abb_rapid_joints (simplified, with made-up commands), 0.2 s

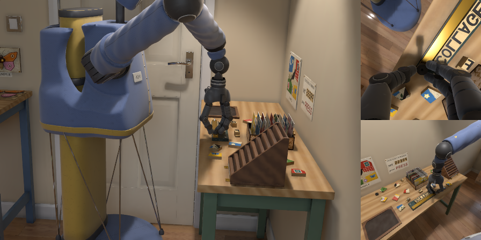R joints 125 35 -116 137 -66 16 147, 524 -136 868, -1 0 -100, 75 66 -1, 18, tips 0 -21 176, 15 20 178, -15 18 177. Torso joints 513. Base. Camera 824 -1874 1414, -24 93 -28, 97 26 3
MoveAbsJ [125.3,35.2,-116.5,137.1,-66.5,16.0,147.4], v10, fine, tool0;
g_MoveTo 17.8;
Set_thumb [0.0,-21.0,176.1];
Set_index [15.2,20.4,177.7];
Set_middle [-15.2,18.3,177.1];
Set_torso [513.0];
Set_base [0.0,0.0,0.0];

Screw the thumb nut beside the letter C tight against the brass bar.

MoveAbsJ [126.0,35.0,-116.7,137.0,-66.2,16.5,123.9], v20, fine, tool0;
g_MoveTo 19.5;
Set_thumb [0.0,-21.3,175.9];
Set_index [15.2,20.2,177.3];
Set_middle [-15.2,19.6,177.1];
Set_torso [511.9];
